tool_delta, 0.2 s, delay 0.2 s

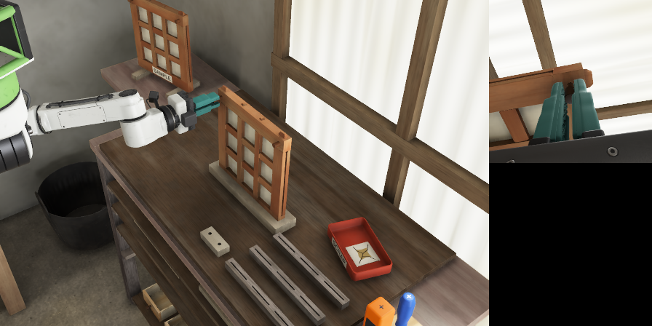R -87 846 1272, 82 -1 58, 0 -100 -1, 11. Base. Camera 1980, 0 64 77, 100 0 0

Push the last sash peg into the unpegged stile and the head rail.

R500499519500500500489
